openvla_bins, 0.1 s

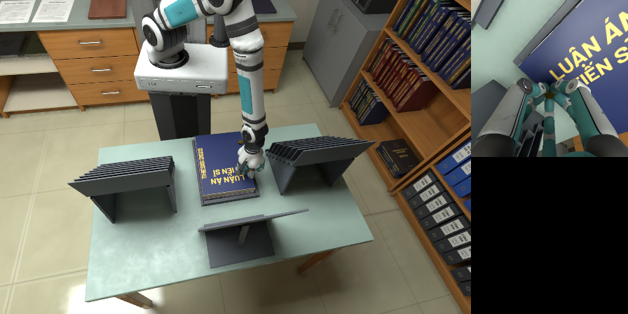R 55 55 1060, -4 58 82, -10 -81 57, 15, tips 0 -15 145, 14 -5 145, 9 13 145, -10 13 146, -15 -5 146. Base. Camera 978, 8 -57 -82

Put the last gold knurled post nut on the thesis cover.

128 129 128 129 117 112 1 128 128 128 128 128 128 128 128 128 128 128 128 128 128 128 128 128 128
